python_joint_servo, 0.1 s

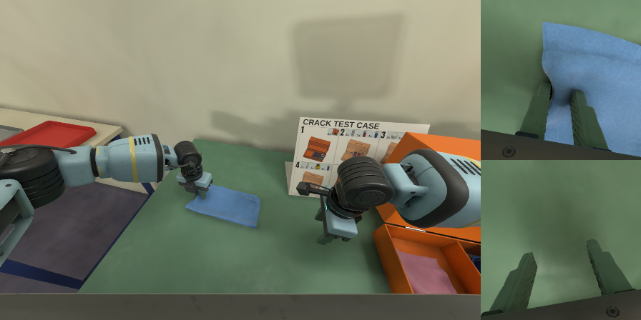R joints 101 57 -93 135 81 -86 3, 333 -219 110, 1 1 -100, 97 -24 1, 55. L joints 101 31 -106 89 -94 71 -136, 505 159 13, -1 -1 -100, -27 -96 1, 23. Torso joints 475. Base. Head 0 44. Camera 148 0 549, 72 0 -69, 0 -100 0
right.servo_j([1.767, 0.998, -1.630, 2.363, 1.417, -1.497, 0.047])
right.gripper.move(0.055)
left.servo_j([1.764, 0.533, -1.850, 1.550, -1.648, 1.232, -2.370])
left.gripper.move(0.023)
torso.move(0.475)
base.move(0.000, 0.000, 0.000)
head.move(0.001, 0.769)

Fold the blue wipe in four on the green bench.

right.servo_j([1.768, 0.998, -1.630, 2.363, 1.418, -1.498, 0.047])
left.servo_j([1.760, 0.529, -1.852, 1.552, -1.654, 1.227, -2.362])
left.gripper.move(0.018)
head.move(0.001, 0.770)
